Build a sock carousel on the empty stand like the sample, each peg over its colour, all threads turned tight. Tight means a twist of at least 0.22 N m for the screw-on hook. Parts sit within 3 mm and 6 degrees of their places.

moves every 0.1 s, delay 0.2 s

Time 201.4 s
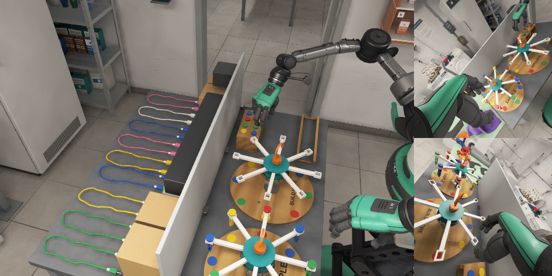C543 R552703482500600498431499427039t515521624i524576626m506575625r490540567l479539560e648647520 L575652334500600500580500440054t515487624i521419626m504419625r488418622l472417609e630666277

R492545535501508500500t500502500i500497500m500498500
R495540524501506500500t501512497i499491498m500492498r500500498l500500498
R497531514t500501500i500499500m500499500r500500501l500500501
R498519506501502501500t501510498i500496499m500496499r500500499l500500499
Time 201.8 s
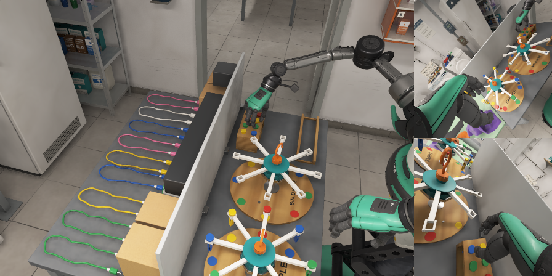C543 R548721500501600499422500437033t515523624i524570625m506571625r490540566l479539559e647654522 L575652334500600500580500440054t515487624i521419626m504419625r488418622l472417609e630666277

R499509502t499494501i501503501m500503501r500500501l500500501
hold
Ri500503501
Rt500497501
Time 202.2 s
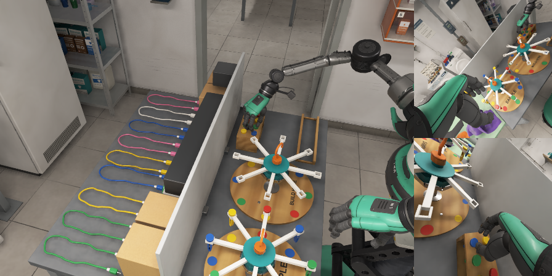C543 R547728502500600500421500439025t515528623i524568625m506568624r490540565l478539559e646658522 L575652334500600500580500440054t515487624i521419626m504419625r488418622l472417609e630666277

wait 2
L499499501500501500500
L497499504500503500500
L493498508500506500500
L488497512500509500500
